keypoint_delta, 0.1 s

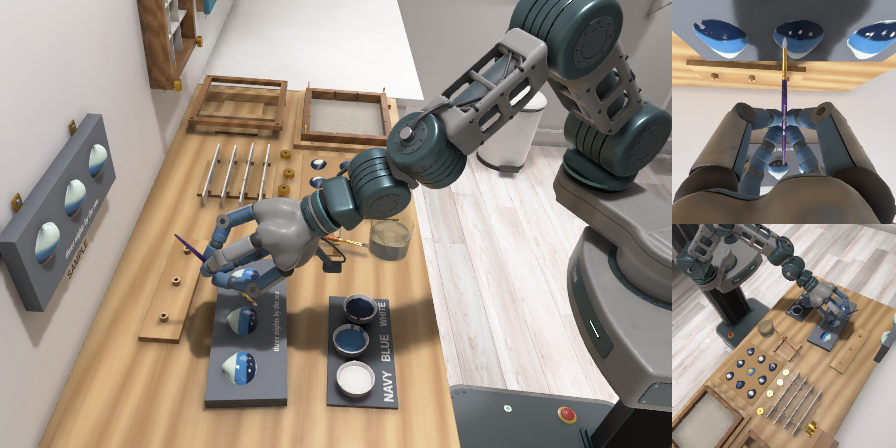R -125 550 542, -81 58 -6, -35 -57 -74, 11, tips 0 -15 157, 16 0 157, 0 16 157, -15 0 156. Base. Camera 670, 5 64 76, 100 -8 0

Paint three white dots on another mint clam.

R501493525495494491503507508t500503498i494498497m499496498r506498498 B500500500
